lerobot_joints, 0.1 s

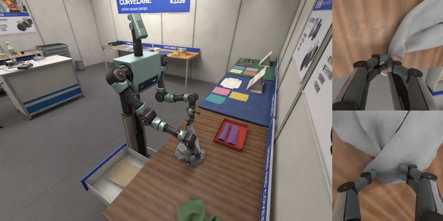R joints 30 -9 51 4 -74 -63, 582 -102 825, 10 21 -97, 40 89 23, 49, tips 0 -34 145, 12 33 147, -12 32 147. L joints -1 -7 109 1 -107 87, 407 177 909, 1 -14 -99, -5 -99 14, 0, tips 0 6 144, 12 -6 146, -12 -5 145. Torso joints 845. Base. Camera 822 -794 1716, -47 69 -55, 83 56 -2
{"right_j1.pos": 29.6, "right_j2.pos": -9.1, "right_j3.pos": 50.9, "right_j4.pos": 4.0, "right_j5.pos": -74.3, "right_j6.pos": -62.8, "right_grip.pos": 39, "right_thumb_x.pos": 0.0, "right_thumb_y.pos": -33.5, "right_thumb_z.pos": 145.2, "right_index_x.pos": 11.5, "right_index_y.pos": 32.8, "right_index_z.pos": 146.8, "right_middle_x.pos": -11.5, "right_middle_y.pos": 32.5, "right_middle_z.pos": 146.7, "left_j1.pos": -1.3, "left_j2.pos": -6.7, "left_j3.pos": 109.1, "left_j4.pos": 1.3, "left_j5.pos": -107.1, "left_j6.pos": 87.3, "left_grip.pos": 0, "left_thumb_x.pos": 0.0, "left_thumb_y.pos": 5.9, "left_thumb_z.pos": 144.3, "left_index_x.pos": 11.5, "left_index_y.pos": -6.2, "left_index_z.pos": 145.7, "left_middle_x.pos": -11.5, "left_middle_y.pos": -4.5, "left_middle_z.pos": 144.8, "t1.pos": 844.6, "forward.pos": 0.0, "left.pos": 0.0, "turn_left.pos": 0.0}

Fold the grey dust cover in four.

{"right_j1.pos": 28.3, "right_j2.pos": -7.8, "right_j3.pos": 52.7, "right_j4.pos": 8.1, "right_j5.pos": -73.6, "right_j6.pos": -64.5, "right_grip.pos": 40, "right_thumb_x.pos": 0.0, "right_thumb_y.pos": -34.2, "right_thumb_z.pos": 145.4, "right_index_x.pos": 11.5, "right_index_y.pos": 33.1, "right_index_z.pos": 146.9, "right_middle_x.pos": -11.5, "right_middle_y.pos": 32.8, "right_middle_z.pos": 146.8, "left_j1.pos": -0.6, "left_j2.pos": -4.9, "left_j3.pos": 107.3, "left_j4.pos": 5.8, "left_j5.pos": -106.4, "left_j6.pos": 88.8, "left_grip.pos": 0, "left_thumb_x.pos": 0.0, "left_thumb_y.pos": -16.8, "left_thumb_z.pos": 130.4, "left_index_x.pos": 11.5, "left_index_y.pos": 12.1, "left_index_z.pos": 135.7, "left_middle_x.pos": -11.5, "left_middle_y.pos": 10.1, "left_middle_z.pos": 137.0, "t1.pos": 844.6, "forward.pos": 0.0, "left.pos": 0.1, "turn_left.pos": 0.0}
